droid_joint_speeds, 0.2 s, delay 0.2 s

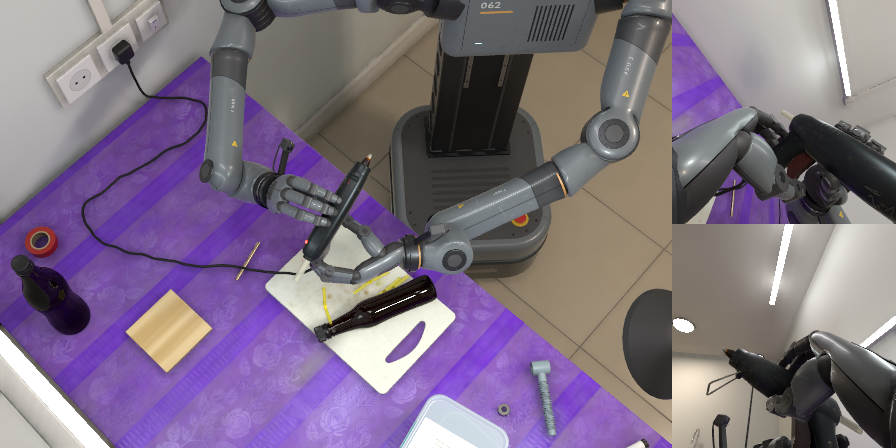R joints -18 78 7 93 -144 -66 -95, 485 -355 317, 45 89 6, 33 -22 92, 42, tips 18 15 124, 26 74 124, 6 74 124, -15 74 121. L joints 69 0 -81 57 34 24 138, 514 -373 240, -52 -83 20, -83 54 13, 64, tips 18 -5 124, 27 -89 125, 6 -81 125, -16 -82 121. Torso joints 584. Camera 1124 -325 1641, -42 -2 -91, 2 100 -3

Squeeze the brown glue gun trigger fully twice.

[0.00, 0.00, 0.00, 0.00, 0.00, 0.00, 0.00, 0.71, 0.000, 0.000, 0.000, 0.000, 0.000, 0.000, 0.000, 0.000, 0.000, 0.000, 0.000, 0.000, 0.07, -0.10, -0.07, -0.21, 0.05, 0.11, 0.05, 0.89, 0.010, -0.078, -0.025, -0.003, 0.047, -0.010, 0.000, 0.030, -0.010, 0.000, 0.015, -0.005, 0.000]
